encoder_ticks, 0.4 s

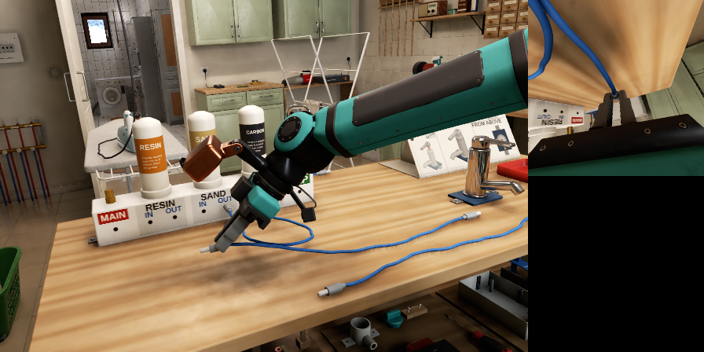R joints -47 -1 111 43 44 -68, 441 569 82, -2 69 -73, -100 -2 1, 13. Base. Camera -196 543 398, 95 -8 -30, -10 -99 -6
1510,2036,3316,2541,2552,1270,13,0,0,2048

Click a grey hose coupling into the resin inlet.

1431,2108,3183,2146,2595,1846,0,0,0,2048
